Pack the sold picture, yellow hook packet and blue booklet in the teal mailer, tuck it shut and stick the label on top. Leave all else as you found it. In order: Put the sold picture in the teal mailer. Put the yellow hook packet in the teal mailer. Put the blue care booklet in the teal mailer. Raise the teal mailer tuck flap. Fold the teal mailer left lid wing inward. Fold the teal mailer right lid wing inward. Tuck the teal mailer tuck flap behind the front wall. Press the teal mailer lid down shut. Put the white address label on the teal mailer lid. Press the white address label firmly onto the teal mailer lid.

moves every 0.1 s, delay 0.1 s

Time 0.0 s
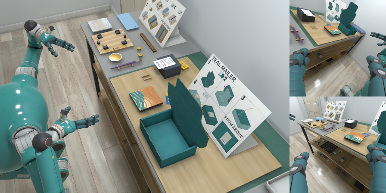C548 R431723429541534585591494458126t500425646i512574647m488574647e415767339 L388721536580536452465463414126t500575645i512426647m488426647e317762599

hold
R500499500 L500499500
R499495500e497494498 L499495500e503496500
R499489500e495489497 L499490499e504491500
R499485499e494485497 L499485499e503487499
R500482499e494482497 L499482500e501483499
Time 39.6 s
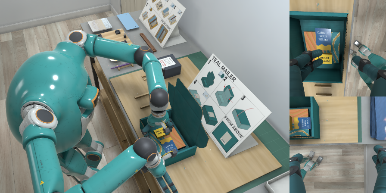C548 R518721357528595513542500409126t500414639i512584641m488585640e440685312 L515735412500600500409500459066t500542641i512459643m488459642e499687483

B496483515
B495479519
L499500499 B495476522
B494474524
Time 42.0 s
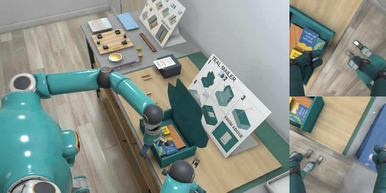C548 R539721345518595525581500441126t500414639i512584641m488585640e493685268 L510735391500600500441500420066t500542641i512459643m488459642e460687446

B498491509
B498494506
hold
hold
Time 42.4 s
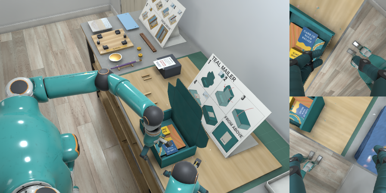C548 R540721345517595525582500443126t500414639i512584641m488585640e495685267 L509735390500600500442500418066t500542641i512459643m488459642e459687445

hold
hold
hold
hold
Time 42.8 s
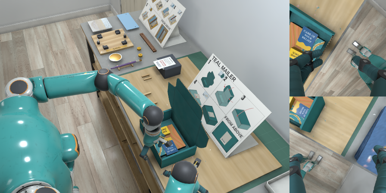C548 R540721345517595525582500443126t500414639i512584641m488585640e495685267 L509735391500600500443500418066t500542641i512459643m488459642e459687445

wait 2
Lt500502502i500498501m500498502
Lt500511505i500490504m500490504
Lt500522506i500479505m500478505
Lt500528502i500473502m500477503
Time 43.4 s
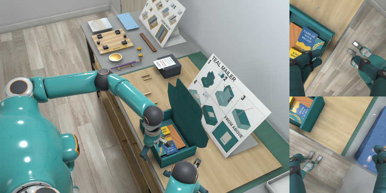C548 R540721345517595525582500443126t500414639i512584641m488585640e495685267 L509735390500600500443500418074t500546644i512455644m488455644e459687444

Lt500518500i500482501m500479500
Lt500509499i500488499m500488499
Lt500506499
Lt500503499
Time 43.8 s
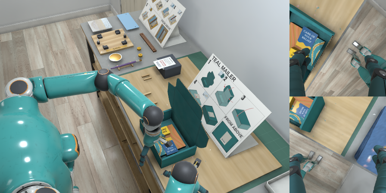C548 R540721345517595525582500443126t500414639i512584641m488585640e495685267 L509735390500600500443500418126t500572646i512429647m488428647e459687444

Rt500502501i500499501 Lt500501499i500501500m500501500
R500498505499498498500t500510506i500490506m500492505 L499501503498501498500t500490500i500509500m500510500
R499495513498496495500t500512507i500487506m500489507 L498502508495503496500t500488500i500512500m500512500
R498492522497493491500t500511505i500487505m500489506 L497503514492505494500t500489500i500511500m500511500
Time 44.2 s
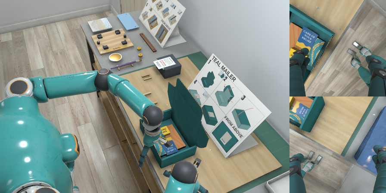C548 R540721346518595525583499444126t500417641i512582642m488583641e496685267 L509735391501600499442500419125t500572646i512430647m488430647e459687446

R498489529496491488500t500509502i500489502m500489503 L496505517489507492500t500492499i500510499m500511499
R498488531495490487500i500487500m500488501 L495506519488508491500t500494500i500511500m500511500
R498488532495490487500t500503500i500489500m500488500 L495505520487508490500t500494500i500511500m500511500
R498488531496490487500t500504500i500489500m500489500 L496505519487507490500t500494500i500512500m500512500
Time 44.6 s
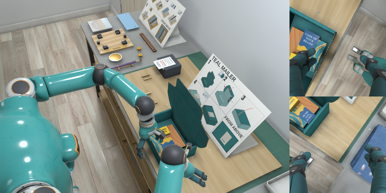C548 R539716359532592522588479457117t500431646i512563647m488566647e502686279 L508737398514597481433496426095t500558646i512446647m488447647e449696465

R498488532496489487500t500509500i500488500m500489500 L496505519488507491500t500493500i500511500m500512500
R498489531495489487500t500510500i500488500m500489500 L496505519488508491500t500492500i500511500m500512500
R498488531495490487500t500509500i500489500m500489500 L496506519487508490500t500491500i500512500m500512500
R498489531495490487500t500508500i500495500m500489500 L496506519487508490500t500491500i500512500m500512500
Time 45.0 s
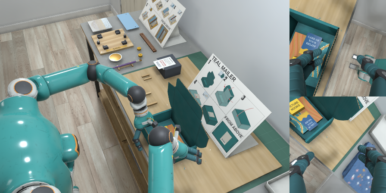C548 R539711372546586522587460473093t500440646i512549647m488552647e507685291 L506739407525589462424494435072t500550646i512460647m488461647e436705479

R498489532496489487500t500508500i500496500m500495500 L495506519487508490500t500491500i500512500m500511500
R498489531496489487500t500509500m500496500 L496506519488507490500t500491500i500505500m500505500
R499488531495490487500t500510499i500498500 L496506519488507490500t500489500i500505500m500504500
R499488531495490487500t500502500i500496500m500495500 L496505519488508491500t500488500
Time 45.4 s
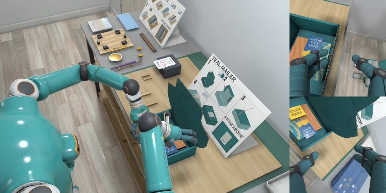C548 R538705386559577524581441490077t500450646i512544647m488544647e510683303 L504741415533576444416496445050t500538646i512471647m488472647e422714486

R498489531496489487500t500512499i500487499m500487499e502492523 L497506519487508491500t500499499i500503499m500503499
R498489531496489487500t500502500i500500499m500500499e501491522 L498505516489506491500t500496499i500506499m500505499
R498489531496490487500t500508500i500497500m500497500 L498505513492504493500t500498500i500501500m500501500
R499489530496490487500t500498500i500506500m500506500 L498503508495503496500t500494500i500502500m500502500
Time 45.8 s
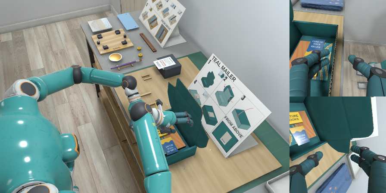C548 R538700400569566529568427507063t500458646i512538646m488538646e510679313 L503743422535560429411499455039t500531645i512476646m488476646e412722488

R499489530496489487500 Lt500497500i500498500m500498500
R499491526496491488500 Li500501500m500501500
R499493520497493491500t500498500 Li500498500m500498500
R499495513498495495500
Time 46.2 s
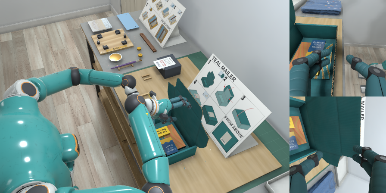C548 R537695412576555535551417521068t500457646i512542646m488542646e510678321 L502743423535557426410500457035t500528645i512476646m488475646e412723488

hold
hold
hold
hold
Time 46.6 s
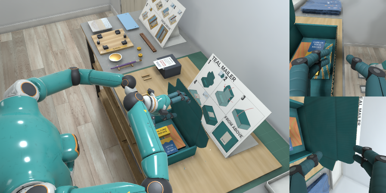C548 R537694415576553537548416523069t500456646i512542646m488542646e510677322 L502743423535557426410500457037t500528645i512474646m488474646e412723488

R510500503501501499500 L503510499500501500500t500496500i500505500m500504500
R520500507501501498500 L505520498
R527503510501501497500e500501505 L506525497500501500500t500496500m500504500
R528505510502501497500 L506522498t500496500i500505500m500504500
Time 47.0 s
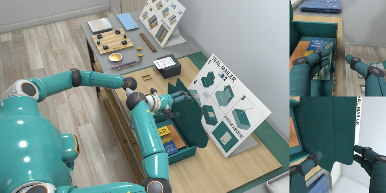C548 R543694416577552536547414522069t500456646i512542646m488542646e510678323 L504749423535557426409500458030t500524645i512478646m488477646e413726485

R519510507502501496500 L503513498t500496500i500505500m500504500
R509516503502500495500 Lt500496500m500504500
R502515500504500492500 Lt500496500i500505500m500504500
R498511499506500488500 L500500500t500496500i500505500m500504500
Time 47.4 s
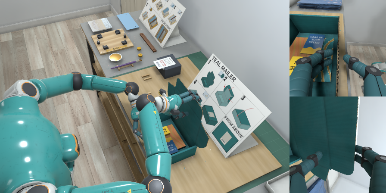C548 R550698419581547537542412519069t500456646i512542646m488542646e510681324 L505754422534557426409500458022t500520645i512482646m488481646e413727484

R496507498507500485500 Lt500496500i500505500m500504500
R495505497507500484500 Lt500496500i500505500m500504500
R494504497508500483500i500500501e500515496 Lt500496500i500505500m500504500
R494505497508500483500e499516498 L500500500t500496500i500505500m500504500
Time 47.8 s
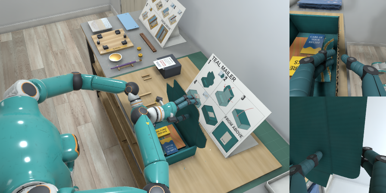C548 R549701418588525540523403511070t500456646i512543646m488543646e510689321 L505754422534557426409500458012t500515645i512488647m488485646e413727484

R494506497508500483500m500500501e498519499 Lt500496500i500505500m500504500
R494507497508501484500i500498500e497520501 Lt500496500i500505500m500504500
R495509497508501483500e497521502 Lt500496500i500500499m500504500
R496511497508500483500i500497500m500498500e496522503 L500501500500501500500t500496500i500500499m500504500
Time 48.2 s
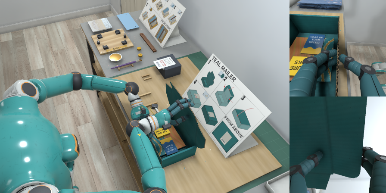C548 R546702417591498542498400499071t500457645i512545647m488545647e509696321 L505754422535558426409500458003t500511645i512492647m488490646e413727484

R497513497508500483500e496523504 Lt500501500m500504500
R497516498508501483500t500497500m500496499e494524507 Lt500495498i500507498m500504498
R498519498507501485500i500496499e494524508 Lt500484491i500516493m500513493
R498521498506500488500t500496500i500494499e493521507 Lt500474484i500523489m500520489
